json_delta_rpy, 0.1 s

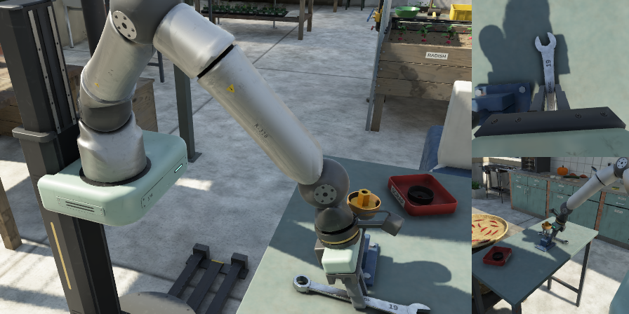R 625 -147 18, 35 1 -94, 1 -100 0, 19. Camera 625 -705 576, -32 82 -48, 93 36 -2

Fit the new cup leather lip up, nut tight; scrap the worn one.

{"arm": {"position": {"x": 0.1, "y": -0.1, "z": -0.7}, "rotation": {"roll": 0.0, "pitch": 0.0, "yaw": -0.2}, "grip": 0.39}}
